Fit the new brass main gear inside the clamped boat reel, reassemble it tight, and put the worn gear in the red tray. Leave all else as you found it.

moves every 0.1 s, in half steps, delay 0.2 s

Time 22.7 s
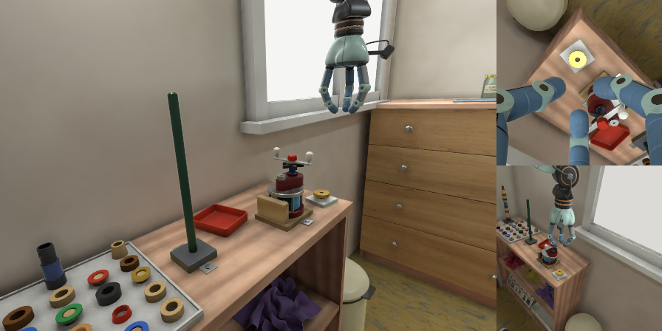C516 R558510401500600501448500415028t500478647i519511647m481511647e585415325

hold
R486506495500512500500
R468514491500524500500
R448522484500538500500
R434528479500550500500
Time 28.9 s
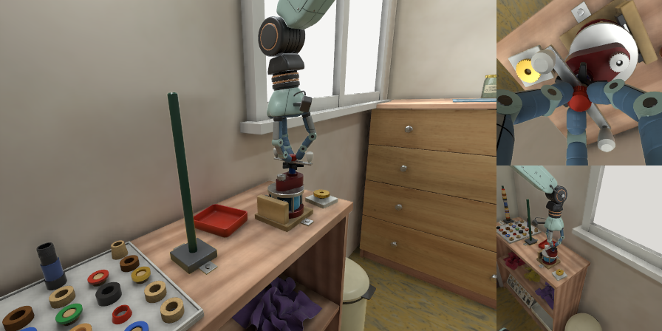C516 R525535390508600498404508528015t500485645i513509646m485506645e566427334

Rt500517490i479484484m524490484
Rt500506497i492494496m509498496
Rt500499500i501500500m499501500
Rt500497500i503501500m497502500
Rt500495500i504502500m496502500
Rt500492500i507503500m494505500
Rt500494501m496505501
hold
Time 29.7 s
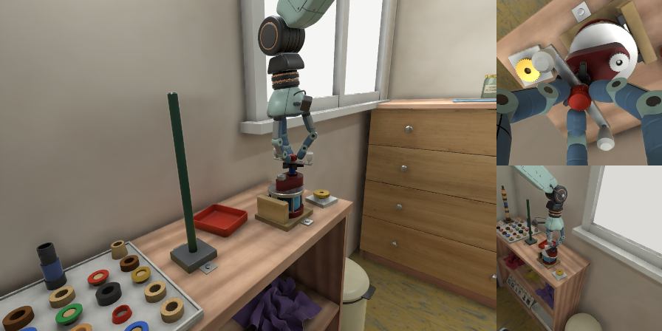C516 R525535390508600498404508527021t500482645i515510646m483507646e566427334

R500498500500498500500i500499500m500501500
R500488500501484502500t500503499i495496498m505498498
R500478500501466504500t500500501i501500500m500501500
R502478499501446504500t500503499i497498499m504498499
R502484499500432503500t500499500i502501501m498501501
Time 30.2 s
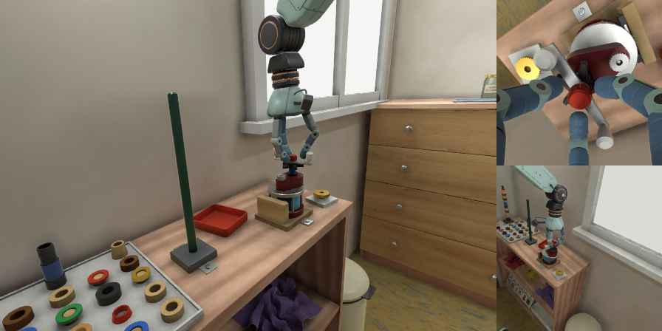C516 R524534391508600499403508523030t500476646i519511646m480511646e567426334

R500488500498426504500t500503499i496498499m504498499
R500494500498424504500t500506498i492496497m507496497
R500502500498422504500t500509497i489494495m511494495
R500510500498426504500t500498501i504502502m497502502
R500518500498446504500
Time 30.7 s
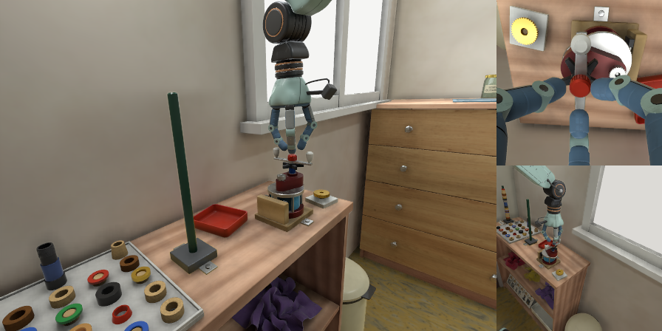C516 R525530390503600502408504462022t500480645i516509645m484509645e569423331

R499524498497466502500
R492516489498484501500m496502501
R481506482
R473500490
R466500501
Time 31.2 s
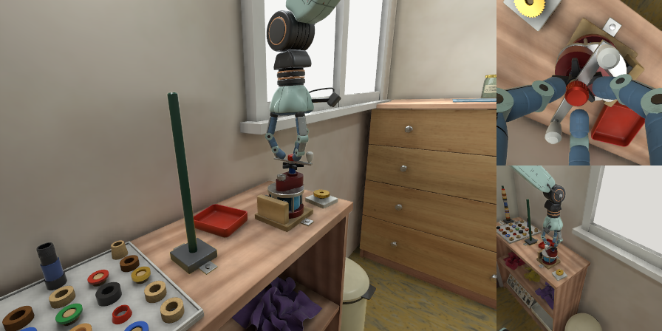C516 R524534390500600501432501427028t500478646i519511647m481511647e569424332

R465502503498500501500t500508498
R473502497t500509497
R488500497t500506498
Rt500501500
Rt500498501
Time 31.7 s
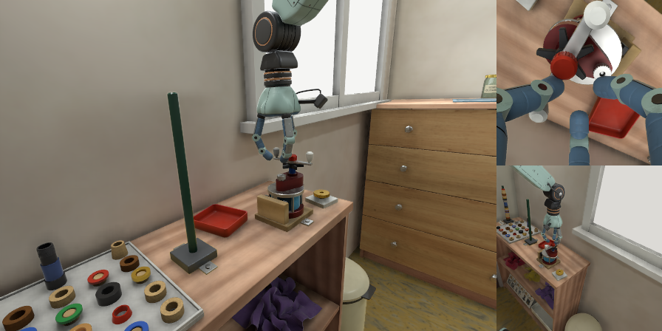C516 R516534389500600500433500426029t500478646i520511647m480511646e566427333

hold
hold
R502500493
R505500486
R514500482
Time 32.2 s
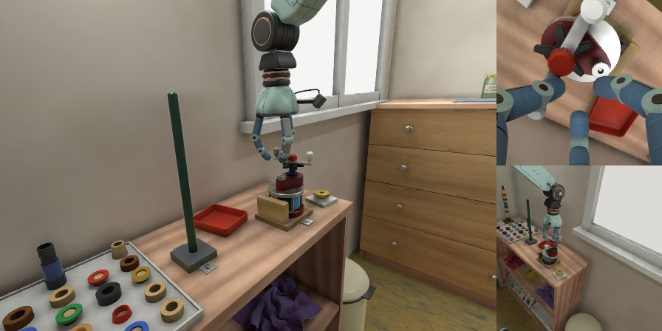C516 R516534389500600500432500426029t500478647i520511647m480511646e565427333

R523500481
R536500478
R543498481t500494502
R537500493t500491503
R525504504t500490504
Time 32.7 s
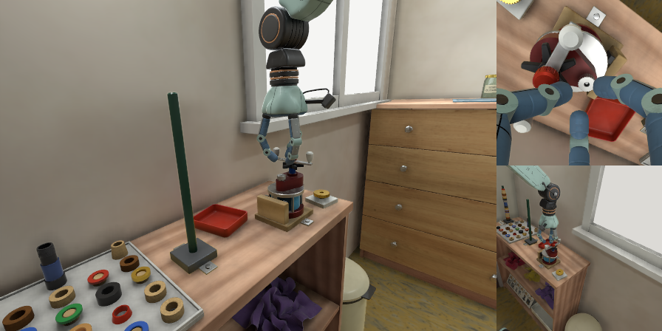C516 R521534384499600501433500426025t500485644i520511647m480511646e568423329

R510502510t500494502
R500500513t500499500
R488500517t500502499
R477500519t500503499
R467500519t500504499
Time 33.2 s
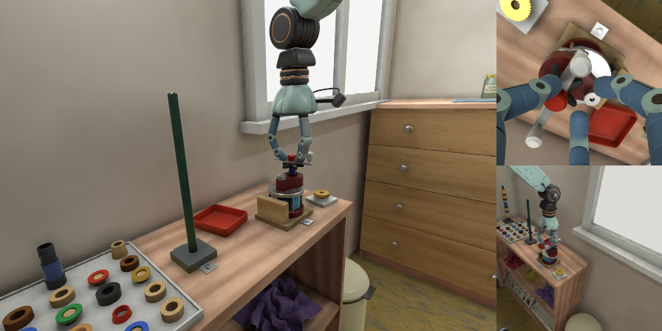C516 R525534385500600500432500426031t500474647i520511647m480511646e570422329

R464500515t500507498
R466500505t500510497
R475500496t500510497
R489500488
R499500486t500499500
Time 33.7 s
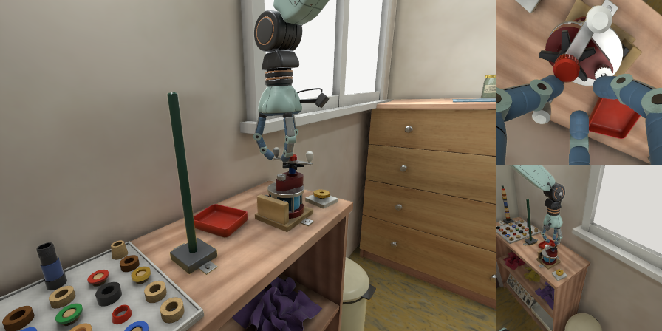C516 R517534389500600500432500426029t500478646i520511647m480511646e566426332

R512500483t500497501
R523500481
R534500479
R539498486t500493503
R534500495t500491504
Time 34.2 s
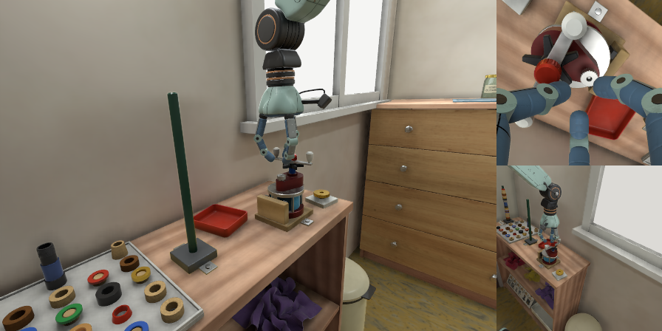C516 R518534385500600501433500426025t500484644i520511647m480511646e567424330

R524502502t500489504
R512502509
R501500514t500499500
R487500520t500503499
R477500519
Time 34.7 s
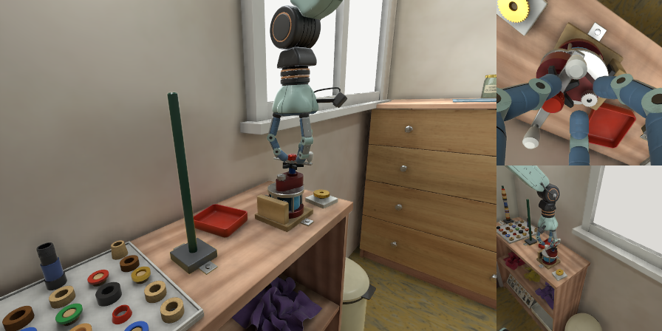C516 R525534384500600500432500426032t500474648i520511647m480511646e571422328

R469500518t500504499
R462500513t500507498
R466502505t500510497
R475500496t500510497
R489500488t500506498
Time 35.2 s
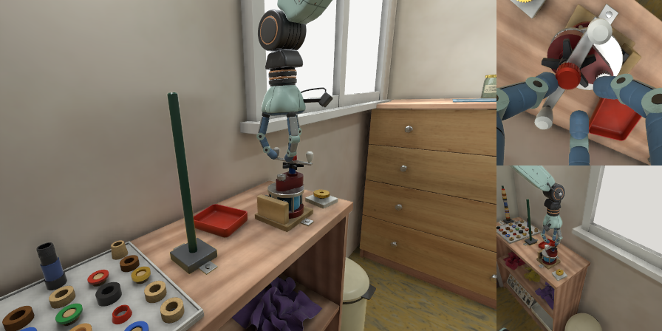C516 R518534389500600501432500426033t500473648i520511647m480511646e567425332

R499498486t500499500
R512498483
R523500481t500497501
R533502481
R536502485t500494503
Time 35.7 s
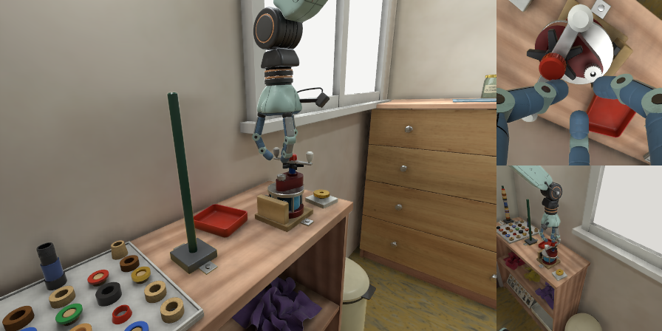C516 R517533386500600501432500426027t500482645i520511647m480511646e567425331

R534502495t500492503
R524504502t500490504
R510502510
R499498516t500499500
R489498518t500503499
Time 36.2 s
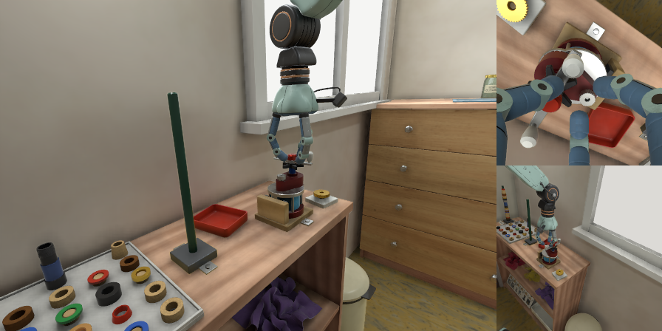C516 R525534384500600500432500426031t500475647i520511647m480511646e571422328

R477500519
R469502518
R462502513t500506498
R465504503t500508497
R475502496t500509497
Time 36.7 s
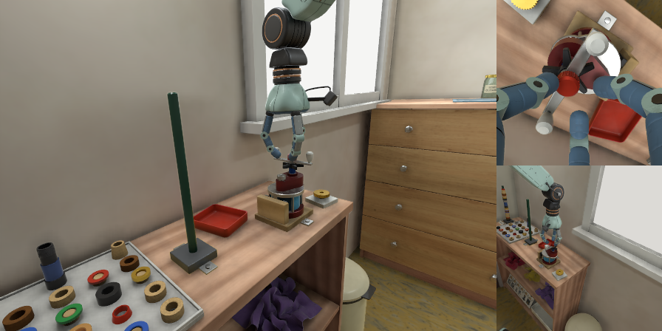C516 R521533389500600501432501427034t500471648i520511647m480511646e568424331

R488500497
Rt500500501
Rt500498501
Rt500497501
R499500498
R501500494
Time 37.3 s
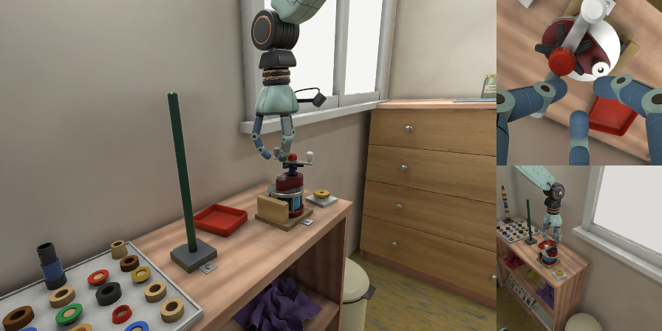C516 R516533389500600500432500426029t500479646i520511647m480511646e566426332

R505502486
R514502482
R523500481
R536500478
R542498483
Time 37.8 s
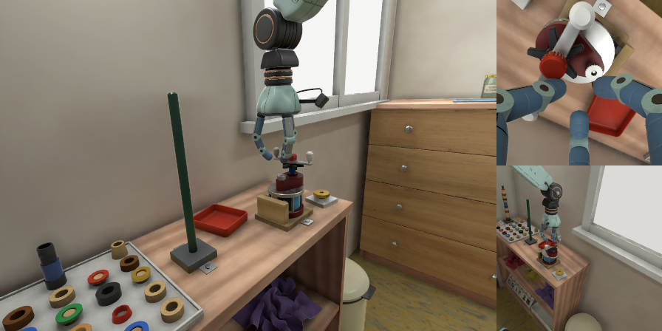C516 R517534386499600501433500426027t500481645i520511647m480511646e566425331

R535500494t500491504
R524504502t500490504
R510502510
R501500514t500499500
R489500518t500502499
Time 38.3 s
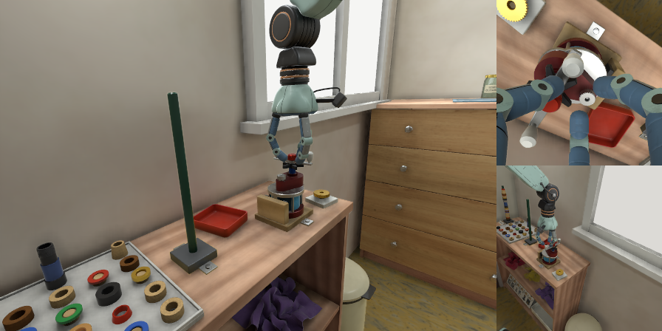C516 R525534384500600500432500426031t500475648i520511647m480511646e571422328

R477500519t500503499
R469500518
R462500513t500507498
R465502503t500510497
R475500496t500510497
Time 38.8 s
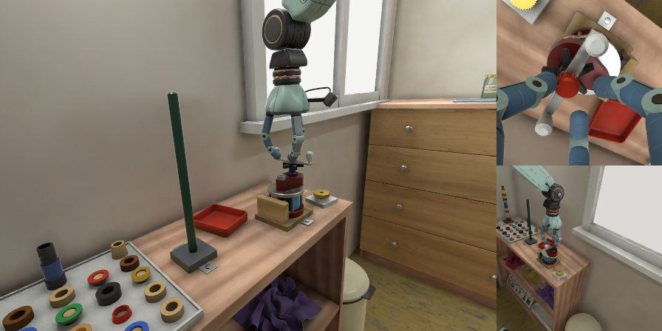C516 R521534389500600501432500427034t500470649i520511647m480511646e568424331

R488500491t500506498
R500500487t500499500
R514500482t500497501
R524500479
R534500479
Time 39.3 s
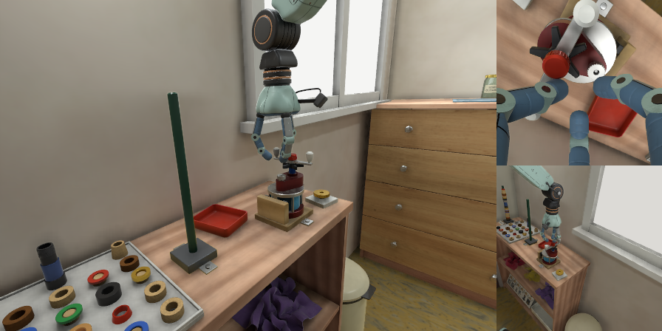C516 R517534387500600501432500426028t500480646i520511647m480511646e566426332

R538498484t500492503
R534500495t500490504
R525504504t500489504
R510502510t500493502
R498500514t500499500
